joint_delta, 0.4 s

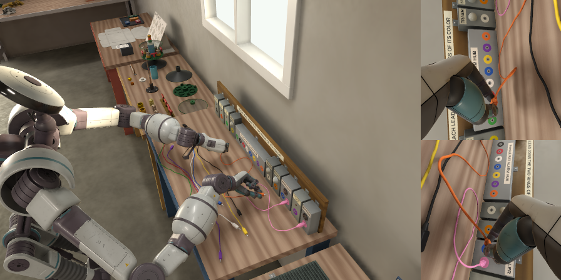R joints 67 45 -46 102 26 -49 -25, 872 -254 85, 67 -40 -62, 53 85 2, 0, tips 21 44 153, 24 71 155, 9 56 78. L joints 82 34 -69 102 8 -70 8, 856 118 76, 55 56 -62, -73 69 -2, 0, tips 21 -45 153, 24 -72 156, 9 -56 79. Torso joints 461. Base. Camera 375 -1187 1194, 24 76 -61, 93 -35 -7

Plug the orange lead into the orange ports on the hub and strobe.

R550521442460677601341500t502515495i503484494m500501500 L527475470476574642405500t503486496i502515495m500500500 T499
